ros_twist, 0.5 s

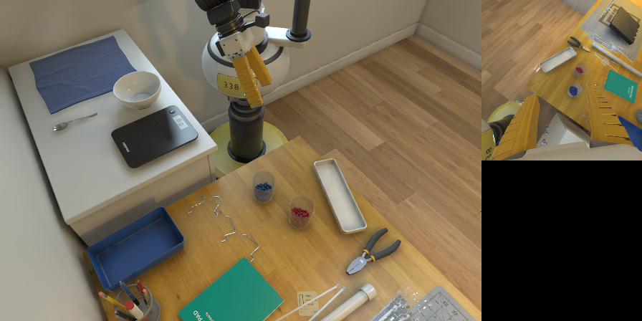R 457 138 297, 20 46 -86, 98 -3 21, 92. Camera 1105 232 868, -60 -14 -79, -21 98 -2

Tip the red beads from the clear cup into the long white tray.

twist: {linear: {x: 0.167, y: 0.079, z: -0.169}, angular: {x: 0.22, y: 0.15, z: -0.01}}
gripper: {position: 0.092}
